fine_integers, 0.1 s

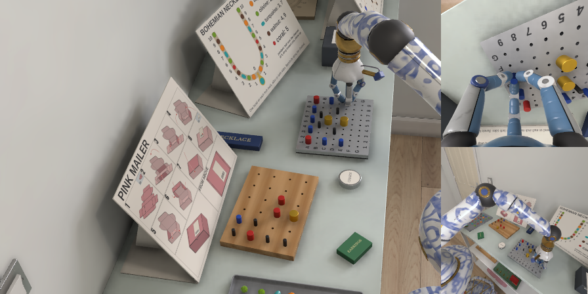R 286 -490 855, 0 -1 -100, 93 38 -1, 8, tips 0 -12 146, 10 5 146, -11 6 146. Camera 642 924 2017, 1 -74 -67, -99 7 -10
28602,-48960,85483,17473,26042,-220,782,0,-1241,14565,982,546,14588,-1062,575,14570

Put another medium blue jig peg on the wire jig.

28605,-48966,85456,17484,26044,-215,831,0,-1341,14565,1082,546,14588,-1162,576,14570
